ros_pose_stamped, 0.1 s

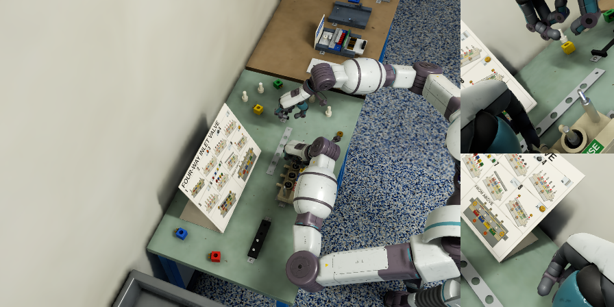R 739 -300 133, 1 -1 -100, 93 36 1, 13, tips 24 35 133, 26 81 136, 8 55 93. L 660 -130 71, 8 0 -100, -97 25 -8, 0, tips 24 -44 132, 27 -70 135, 9 -55 79. Base. Camera 334 975 1772, 28 -50 -82, -91 -40 -7
right_pose: {position: {x: 0.7392, y: -0.2996, z: 0.1331}, orientation: {x: 0.565, y: 0.825, z: -0.002, w: 0.008}}
right_gripper: {position: 0.0128}
right_thumb: {thumb_x: 0.0237, thumb_y: 0.0348, thumb_z: 0.1332}
right_index: {index_x: 0.0257, index_y: 0.0814, index_z: 0.1358}
right_middle: {middle_x: 0.0085, middle_y: 0.0546, middle_z: 0.0927}
left_pose: {position: {x: 0.6596, y: -0.1297, z: 0.0710}, orientation: {x: -0.612, y: 0.790, z: -0.025, w: 0.034}}
left_gripper: {position: 0.0000}
left_thumb: {thumb_x: 0.0245, thumb_y: -0.0442, thumb_z: 0.1323}
left_index: {index_x: 0.0274, index_y: -0.0696, index_z: 0.1348}
left_middle: {middle_x: 0.0090, middle_y: -0.0552, middle_z: 0.0794}
base: {forward: 0.0000, left: 0.0000, turn_left: 0.000}

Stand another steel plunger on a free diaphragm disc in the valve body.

right_pose: {position: {x: 0.7388, y: -0.2995, z: 0.1331}, orientation: {x: 0.565, y: 0.825, z: -0.002, w: 0.008}}
right_gripper: {position: 0.0131}
right_thumb: {thumb_x: 0.0238, thumb_y: 0.0349, thumb_z: 0.1332}
right_index: {index_x: 0.0252, index_y: 0.0814, index_z: 0.1357}
right_middle: {middle_x: 0.0084, middle_y: 0.0547, middle_z: 0.0921}
left_pose: {position: {x: 0.6595, y: -0.1286, z: 0.0665}, orientation: {x: -0.612, y: 0.789, z: -0.027, w: 0.033}}
left_gripper: {position: 0.0004}
left_thumb: {thumb_x: 0.0252, thumb_y: -0.0488, thumb_z: 0.1305}
left_index: {index_x: 0.0282, index_y: -0.0652, index_z: 0.1328}
left_middle: {middle_x: 0.0090, middle_y: -0.0552, middle_z: 0.0793}
